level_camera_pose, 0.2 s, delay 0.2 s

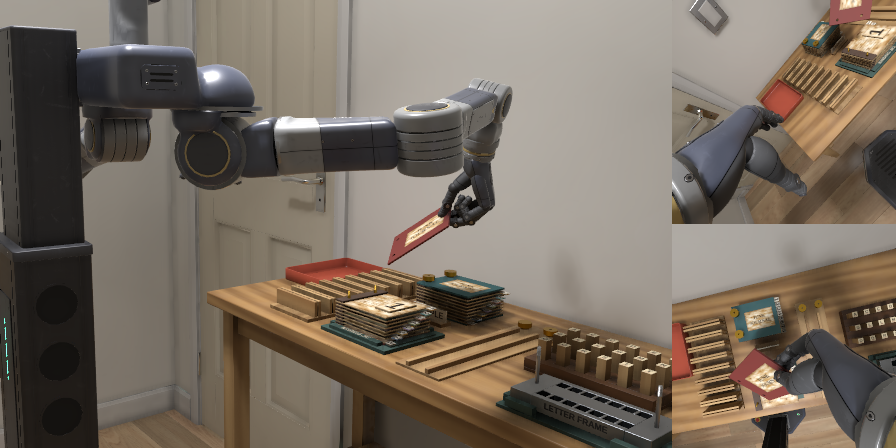R 211 223 1359, -64 69 33, 75 66 7, 0, tips 17 41 124, 26 54 126, 8 53 125, -10 33 66, -20 40 55. L -266 184 1586, -10 99 -7, -92 -12 -37, 96, tips 15 12 123, 21 -106 124, 4 -106 125, -13 -107 122, -28 -104 102. Base. Camera 443, 0 18 98, 100 -2 0
R553556590436569533575566507000t500500500i500500500m500500500r500500500l500500500 L433546647490599493408488463096t500500500i500500500m500500500r500500500l500500500 B500500500

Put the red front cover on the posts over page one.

R537560576429541556545589491000t502529485i496487495m497487493r500500499 L433546646490599493408488463096
